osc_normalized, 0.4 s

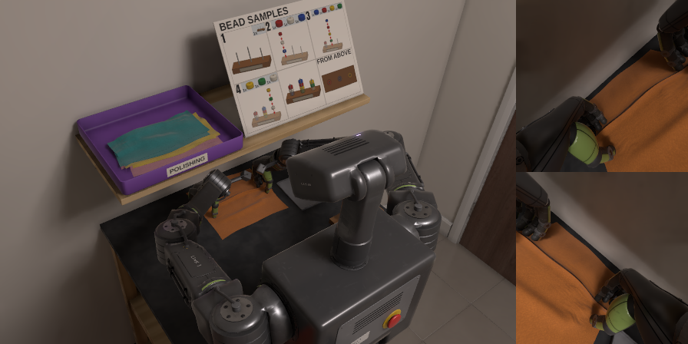R 638 -249 16, 0 2 -100, 99 10 0, 25, tips 15 21 125, 21 57 126, 4 64 125, -13 62 122, -27 64 109. L 642 -51 15, 1 -1 -100, -99 10 -1, 36, tips 15 -15 124, 21 -69 125, 4 -64 125, -13 -63 121, -28 -61 109. Base. Camera -354 470 1119, 62 -44 -65, -56 -82 2

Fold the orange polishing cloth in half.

[0.000, 0.000, 0.000, 0.000, 0.000, 0.000, 0.71, 0.001, -0.031, 0.001, 0.000, -0.045, 0.001, 0.000, -0.040, 0.006, 0.000, -0.038, 0.000, 0.002, -0.039, 0.000, 0.002, 0.000, -0.002, 0.000, 0.000, 0.000, 0.33, -0.001, -0.032, 0.000, 0.000, 0.000, 0.000, 0.000, 0.000, 0.003, 0.000, 0.012, 0.000, -0.002, 0.001, 0.000, 0.000, 0.000, 0.000]
